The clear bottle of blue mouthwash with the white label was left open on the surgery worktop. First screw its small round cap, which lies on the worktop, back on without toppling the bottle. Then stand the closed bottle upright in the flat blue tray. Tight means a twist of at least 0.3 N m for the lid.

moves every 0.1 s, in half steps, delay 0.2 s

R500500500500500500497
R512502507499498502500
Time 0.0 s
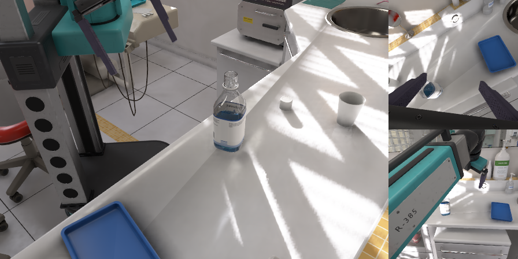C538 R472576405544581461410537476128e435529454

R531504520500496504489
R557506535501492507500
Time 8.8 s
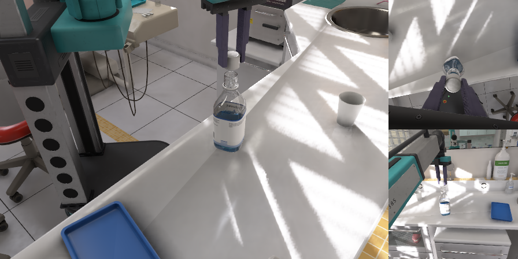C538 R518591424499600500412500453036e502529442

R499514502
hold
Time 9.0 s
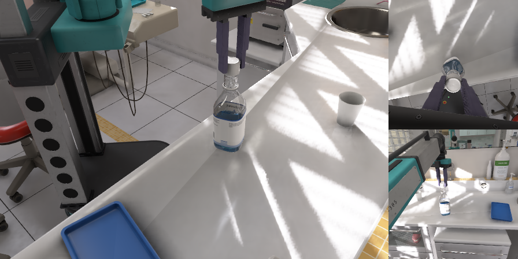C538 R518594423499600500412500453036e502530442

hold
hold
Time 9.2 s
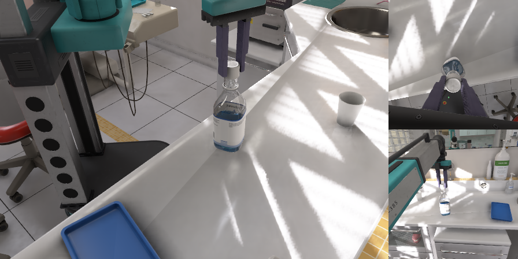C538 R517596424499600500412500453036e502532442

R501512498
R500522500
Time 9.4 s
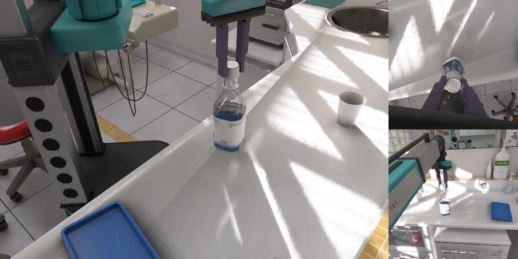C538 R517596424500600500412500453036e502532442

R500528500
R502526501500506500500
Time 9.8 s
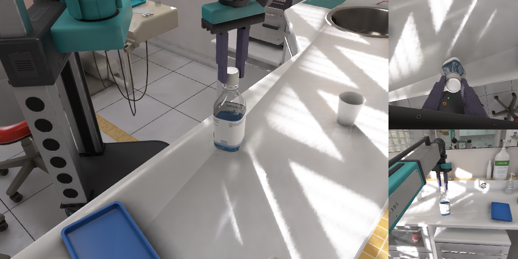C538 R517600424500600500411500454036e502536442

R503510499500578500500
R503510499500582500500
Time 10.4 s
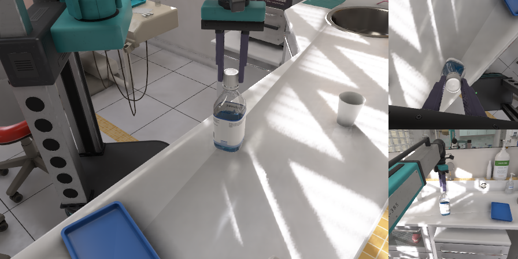C538 R517600424500600500403500525036e502536442

R503510499500582500500
R503510499500582500500
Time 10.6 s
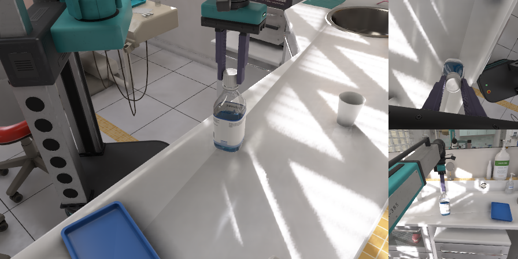C538 R517601424500600500419500558036e502536442

R502510501500582500500
R503510499500584500500
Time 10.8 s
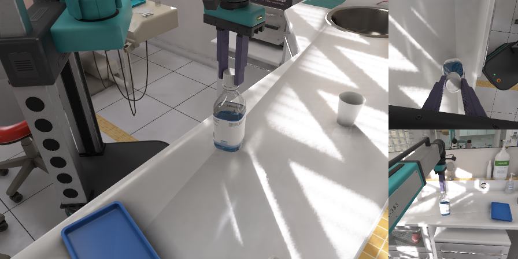C538 R517601424500600500439500579036e502536442

R503510499500584500500
R501510498500582500500
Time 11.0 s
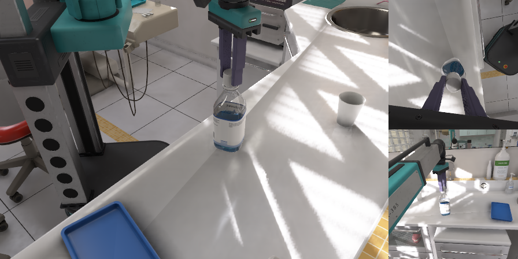C538 R517601424500600500465500594036e502536442

R501510498500582500500
R502510501500582500500
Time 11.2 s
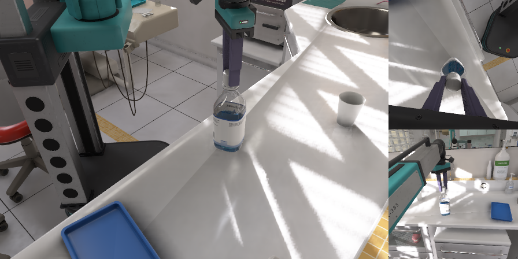C538 R517601424500600500493500600036e502536442

R502510501500584500500
R503510499500584500500
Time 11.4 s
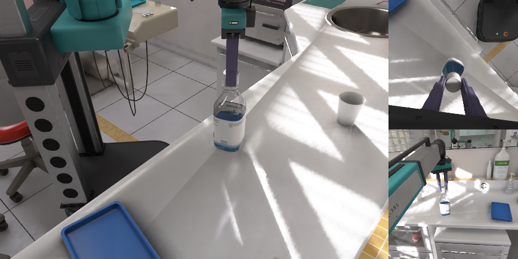C538 R517601424500600500523500597036e502537442

R501512498500582500500
R500514500500582500500
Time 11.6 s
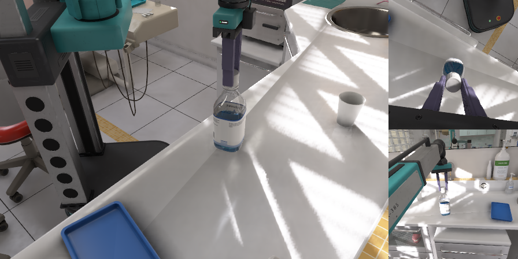C538 R517601424500600500551500586036e502537442

R502514501500582500500
R503516499500584500500
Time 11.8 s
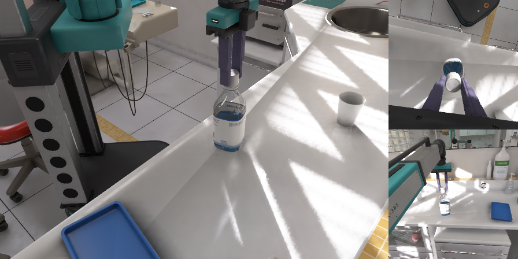C538 R517601424500600500573500568036e502537442

R501518498500584500500
R501520498500582500500
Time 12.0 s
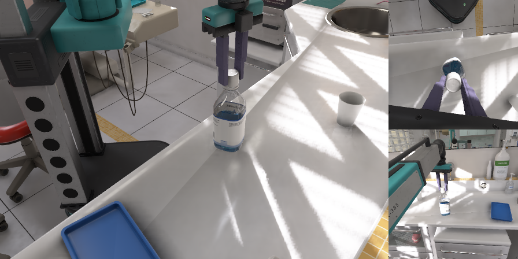C538 R517601424500600500590500544036e502537442

R502522501500582500500
R502524501500582500500
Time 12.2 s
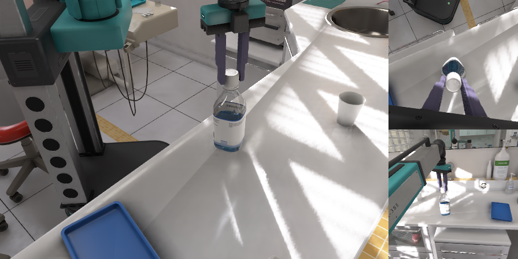C538 R517601424500600500599500516036e502537442

R503526499500582500500
R503528499502584501500
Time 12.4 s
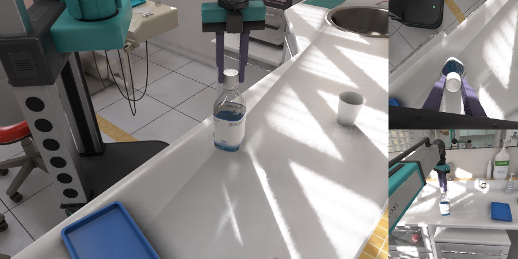C538 R517601424500600499599500486036e502537442

R503528499502584501500
R502528501500582500500
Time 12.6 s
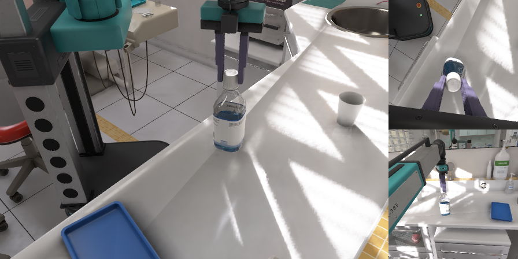C538 R517601424500600499594500465036e502537442

R502530501500582500500
R503530499502584501500
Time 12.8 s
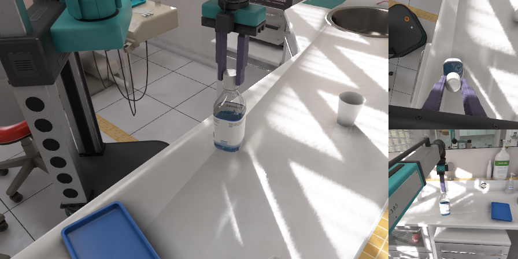C538 R517601424500600499575499433036e502537442

R503530499502584501500
R503530497500580500500
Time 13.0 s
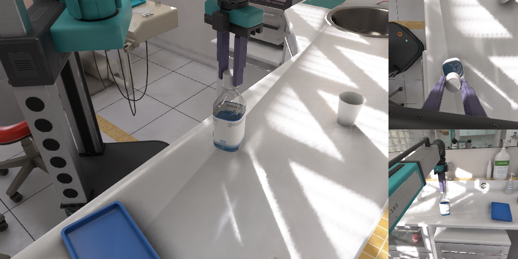C538 R517601424500600500553500415036e502537442

R501530498500552500500
hold
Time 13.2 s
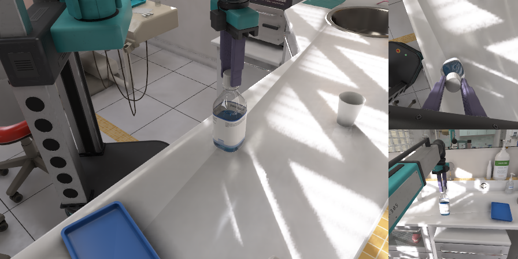C538 R517601424500600500533500406036e502537442

hold
R503530499500504500500
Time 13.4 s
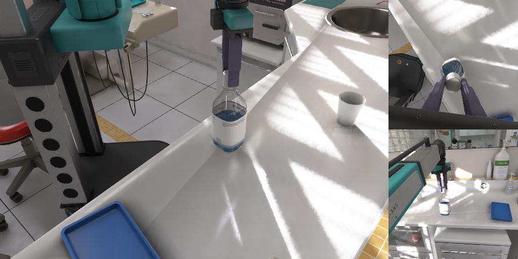C538 R517601424500600500519500402036e502537442

hold
hold
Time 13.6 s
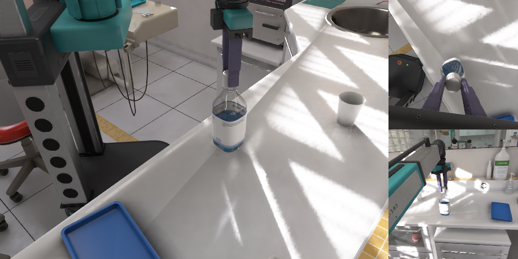C538 R517601424500600500519499402036e502537442

R503514499
R501502498500500500530
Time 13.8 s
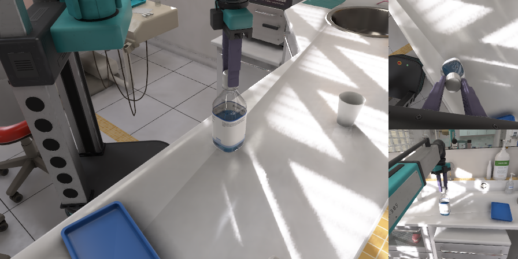C538 R517601424500600499518499402036e502537442

R500500500
R500500500
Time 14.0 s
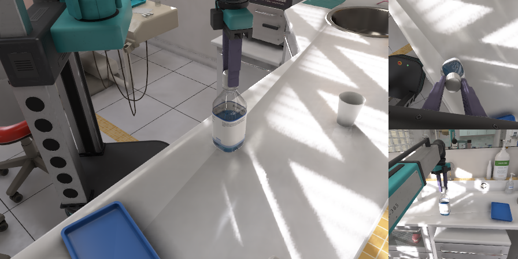C538 R517601424500600500518500402036e502537442

hold
hold
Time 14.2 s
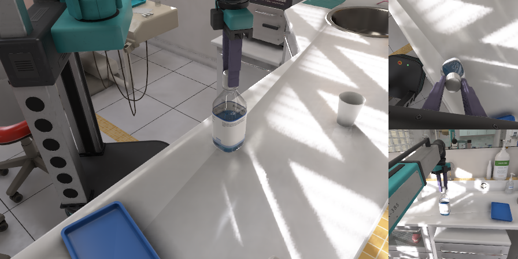C538 R517601424500600500518500402040e502537442

hold
hold
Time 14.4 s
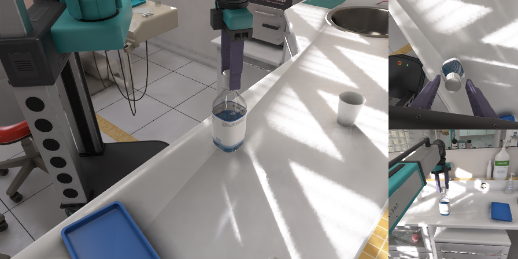C538 R517601424500600500518500402066e502537442

hold
R502500501497506497500
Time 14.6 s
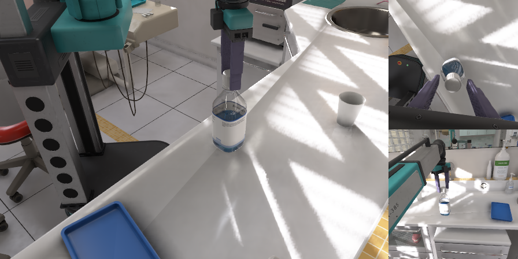C538 R517601424500600500518499402066e501537443

R502500501495516491497
R500502500493528486500
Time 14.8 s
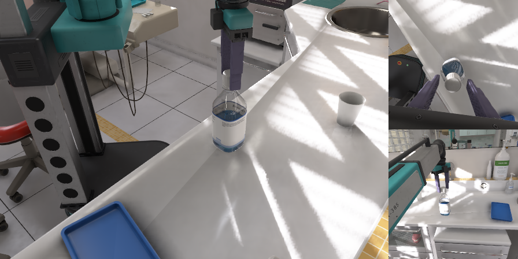C538 R517601423501600499517499401066e501537443

R501502498493536480500
R503502499493542475500
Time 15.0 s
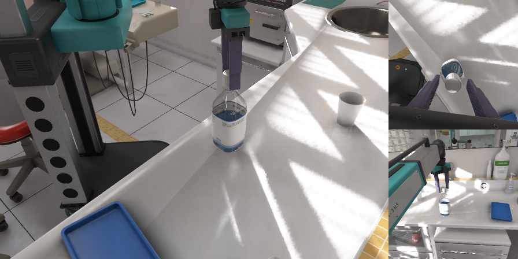C538 R517601424505600496507496400066e498537445

R503502499493548471500
R503502499495548470496
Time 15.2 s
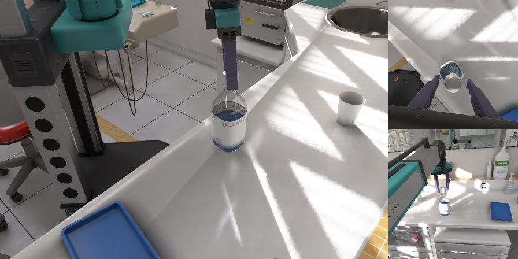C538 R518601423513599492492493401063e493538448

R503502499497542471495
R503500497499534476500
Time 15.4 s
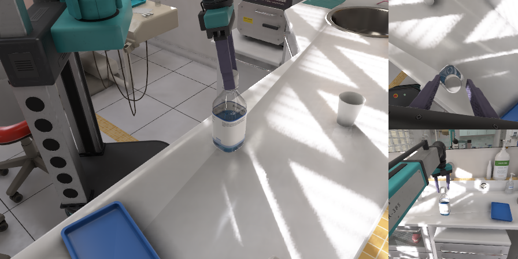C538 R518602423522597487473493404059e488540451

R501500498500528480500
R503500499500522485500
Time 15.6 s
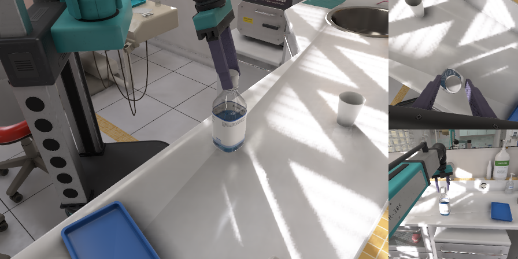C538 R518602423529594483461496408058e483541454

R500502500500514489460
R500500500500506494460
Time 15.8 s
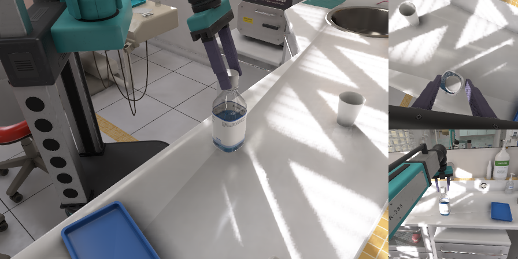C538 R518602423533592481453499412058e481542456

R500500500501502498463
hold
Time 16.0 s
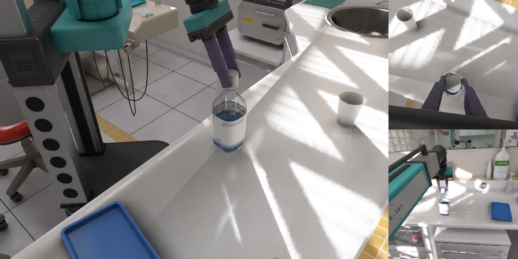C538 R518602423535592480450500413037e479543457

hold
hold
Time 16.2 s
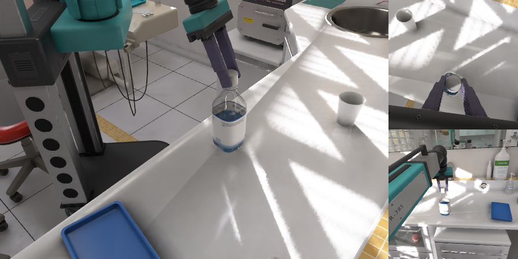C538 R518602423534592480450500413037e480543456

R498486495
R492470488500502500500
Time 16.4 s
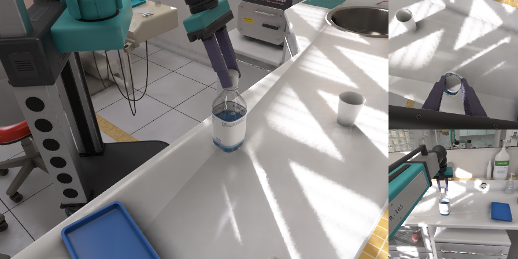C538 R518602423534592480450500413037e480543457

R482454475500504500500
R470446463499506502500
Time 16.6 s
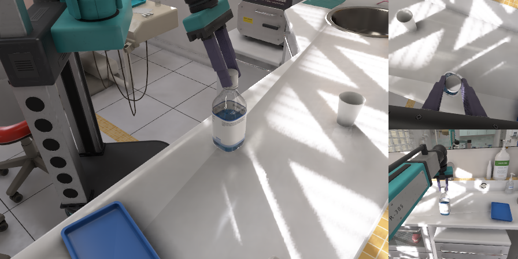C538 R518599422534592480450500414037e479541455

R457456443500510500500
R445474429500512500500
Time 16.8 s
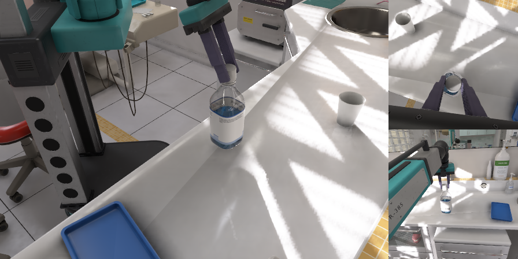C538 R515594418533592480448500415037e478536452

R437490419500514500500
R434498414499514502500
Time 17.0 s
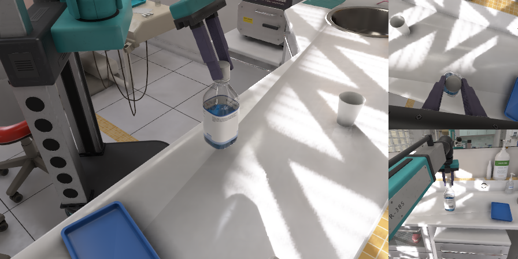C538 R509591411533592479444501417037e474534446

R433502413499516502500
R433502413499516502500
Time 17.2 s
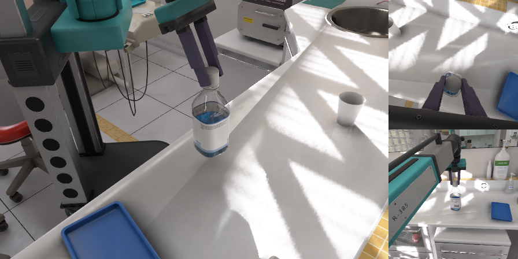C538 R504591404532592478441501419037e471533443

R432500415498516499500
R434500414498514499500
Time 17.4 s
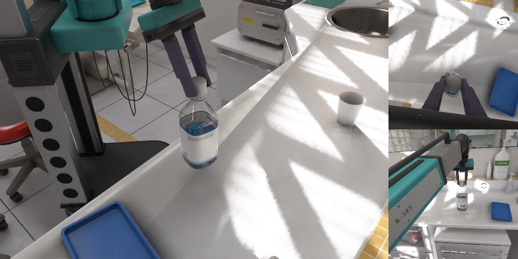C538 R495592393530592476436500423037e464533432

R434500414497514501500
R434500414499514502500
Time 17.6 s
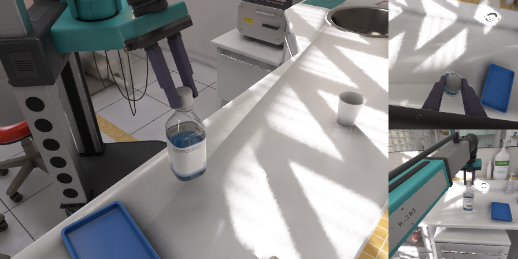C538 R488592384529592474432501427037e459534424

R434500416500516500500
R434502416498516499500
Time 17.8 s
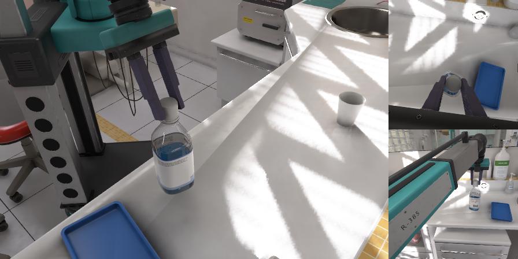C538 R481592374527592472428500430037e455534417

R434500416498514499500
R436500416497514501500
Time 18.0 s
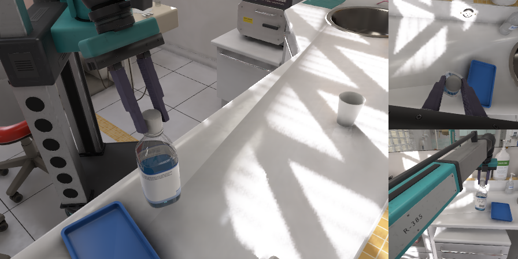C538 R474593366526592471424501435037e449534409

R439500422498514499500
R446500432498512499500
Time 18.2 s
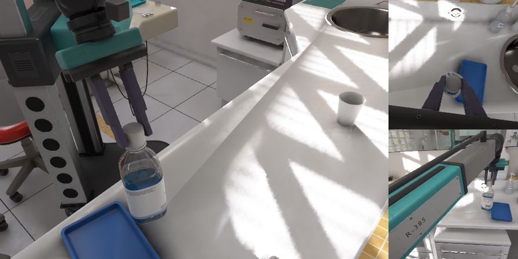C538 R467593357524592470421500438037e445534402

R457498443498510499500
R463498454497508501500
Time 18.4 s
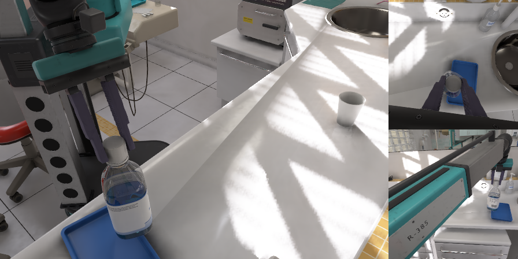C538 R462593349523592468419501442037e440534395

R473498467498506499500
R482498477500504500500
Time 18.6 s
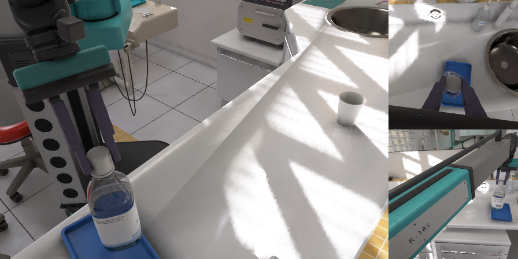C538 R458593344522592467417500444037e438534391

R490498487
hold
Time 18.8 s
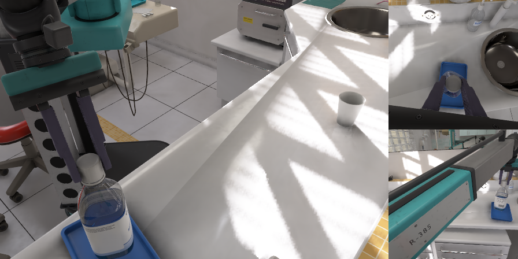C538 R455594341522592467416500446037e436535389

hold
hold
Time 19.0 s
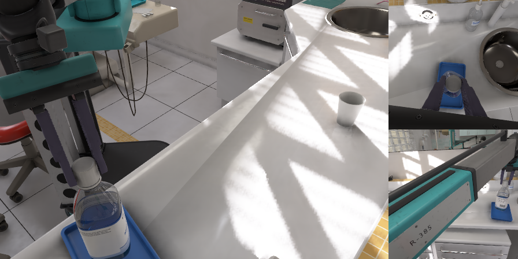C538 R455594340521592467416500446037e436535388

hold
hold
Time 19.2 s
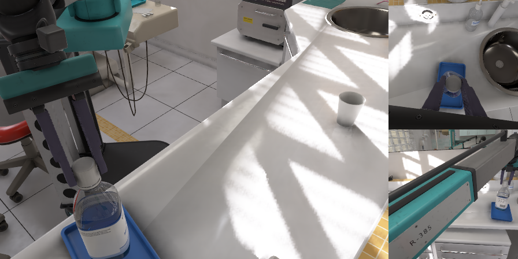C538 R455594340521592467416500446037e436535388

R501494503
hold
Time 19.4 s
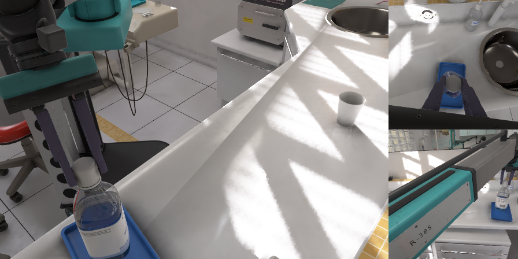C538 R455594340521592467416500446037e436535388

hold
hold
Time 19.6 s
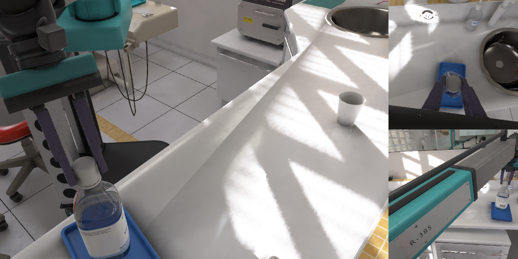C538 R455593341522592467416500446037e436534388

R502506501
R502516501
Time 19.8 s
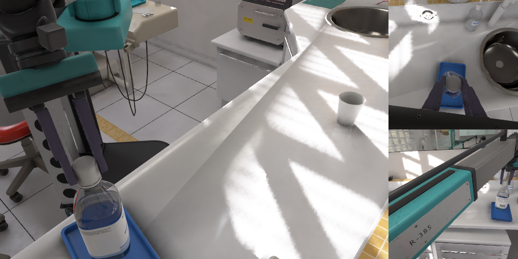C538 R455593341522592467416500446037e436534388

R499524502
R497524501
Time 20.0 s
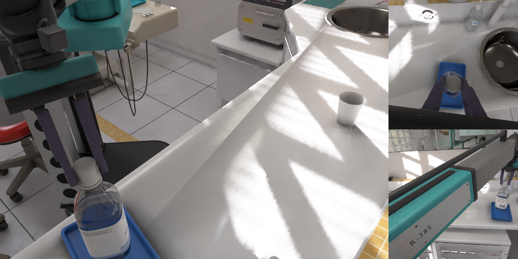C538 R455595341522592467416500446037e436536388

R497522501
R499516502
